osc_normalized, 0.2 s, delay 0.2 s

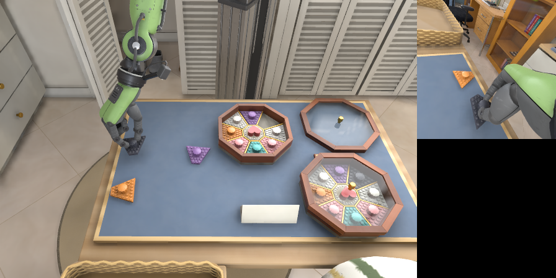R -58 -684 71, 19 0 -98, -26 -96 -5, 6, tips 15 32 124, 16 63 125, 6 44 69, -10 41 61. Base. Camera 351 -965 604, -36 55 -75, 83 56 1

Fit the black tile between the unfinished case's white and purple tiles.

[0.001, -0.001, 0.010, 0.000, 0.000, 0.000, 1.00, 0.000, 0.000, 0.000, 0.000, 0.000, 0.000, 0.000, 0.000, -0.009, 0.000, 0.003, -0.009, 0.000, 0.000, 0.000]
